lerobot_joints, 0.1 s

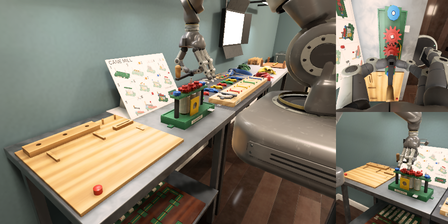R joints -4 32 -42 98 3 70 111, 545 -256 211, -3 -1 -100, -100 -8 3, 17, tips 0 -22 157, 30 94 177, 0 18 159, -30 107 171. Torso joints 761. Base. Camera 25 496 384, 61 -70 -37, -75 -66 0
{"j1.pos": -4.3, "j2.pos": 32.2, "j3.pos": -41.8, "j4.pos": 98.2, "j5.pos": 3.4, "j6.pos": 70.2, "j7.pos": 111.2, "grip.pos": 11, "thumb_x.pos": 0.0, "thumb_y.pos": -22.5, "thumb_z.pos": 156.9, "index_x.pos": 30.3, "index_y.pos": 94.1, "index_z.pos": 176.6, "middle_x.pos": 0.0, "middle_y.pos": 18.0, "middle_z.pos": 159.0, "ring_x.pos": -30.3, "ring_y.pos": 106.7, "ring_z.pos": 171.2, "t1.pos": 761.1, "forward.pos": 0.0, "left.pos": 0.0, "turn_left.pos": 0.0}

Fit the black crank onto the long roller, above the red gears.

{"j1.pos": -2.1, "j2.pos": 33.1, "j3.pos": -40.8, "j4.pos": 96.8, "j5.pos": 3.9, "j6.pos": 72.8, "j7.pos": 109.3, "grip.pos": 1, "thumb_x.pos": 0.0, "thumb_y.pos": -6.5, "thumb_z.pos": 148.7, "index_x.pos": 30.3, "index_y.pos": 94.0, "index_z.pos": 176.6, "middle_x.pos": 0.0, "middle_y.pos": -7.5, "middle_z.pos": 144.1, "ring_x.pos": -30.3, "ring_y.pos": 108.1, "ring_z.pos": 170.5, "t1.pos": 761.0, "forward.pos": 0.1, "left.pos": 0.0, "turn_left.pos": 0.0}
